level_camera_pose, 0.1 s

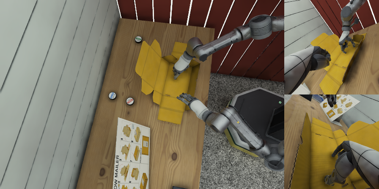R 149 1371 615, 0 100 0, -75 0 -66, 46, tips 12 7 133, 16 93 134, 7 47 80, -11 43 71. L 190 1269 373, -22 94 25, 62 33 -71, 20, tips 28 -95 106, 21 -130 126, 4 -132 132, -18 -136 121. Base. Camera 1388, -7 94 33, 100 7 0
R537843404500600500425500434046t500500500i500500500m500500500r500500500 L548817343478594525562533429020t500500500i500500500m500500500r500500500 B500500500

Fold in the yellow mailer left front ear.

R538846404500600500425500434044t501505500i499504501m500501500 L547818343478594525562533429000t494543483i497574510m503584455r507592463
